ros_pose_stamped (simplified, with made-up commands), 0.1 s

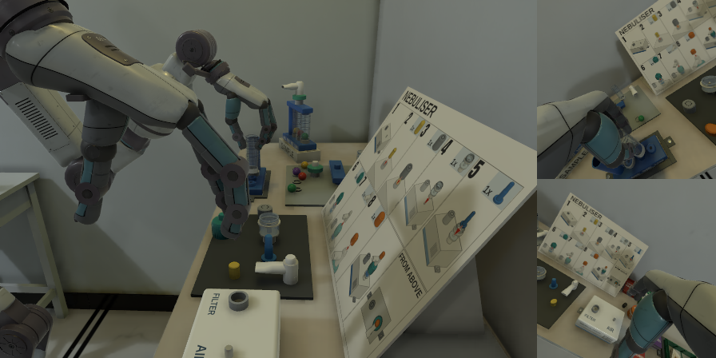R 641 -267 1028, 0 0 -100, 100 0 0, 119, tips 21 -14 152, 30 130 154, 6 130 155. L 651 307 926, 2 0 -100, -100 -3 -2, 20, tips 22 -39 152, 30 -78 154, 5 -80 155. Base. Camera 774 -575 1187, -8 92 -38, 100 8 -2
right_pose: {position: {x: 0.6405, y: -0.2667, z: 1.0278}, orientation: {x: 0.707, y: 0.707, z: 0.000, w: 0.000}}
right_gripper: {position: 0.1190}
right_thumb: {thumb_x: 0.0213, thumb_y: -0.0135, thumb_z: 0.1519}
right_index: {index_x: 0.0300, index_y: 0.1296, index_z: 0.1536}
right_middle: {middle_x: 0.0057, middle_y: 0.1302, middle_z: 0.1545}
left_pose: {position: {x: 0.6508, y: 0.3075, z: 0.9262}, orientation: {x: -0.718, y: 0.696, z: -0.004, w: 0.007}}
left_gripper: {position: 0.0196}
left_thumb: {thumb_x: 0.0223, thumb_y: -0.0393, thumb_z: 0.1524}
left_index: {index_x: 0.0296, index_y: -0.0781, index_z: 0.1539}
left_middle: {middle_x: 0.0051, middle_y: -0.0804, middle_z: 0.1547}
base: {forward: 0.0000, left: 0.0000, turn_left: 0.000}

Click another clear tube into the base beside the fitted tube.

right_pose: {position: {x: 0.6402, y: -0.2665, z: 1.0278}, orientation: {x: 0.707, y: 0.707, z: 0.000, w: 0.000}}
left_pose: {position: {x: 0.6491, y: 0.3147, z: 0.9142}, orientation: {x: -0.718, y: 0.696, z: -0.005, w: 0.020}}
left_gripper: {position: 0.0047}
left_thumb: {thumb_x: 0.0233, thumb_y: -0.0613, thumb_z: 0.1453}
left_index: {index_x: 0.0291, index_y: -0.0651, index_z: 0.1497}
left_middle: {middle_x: 0.0062, middle_y: -0.0714, middle_z: 0.1514}
base: {forward: 0.0000, left: -0.0001, turn_left: 0.000}
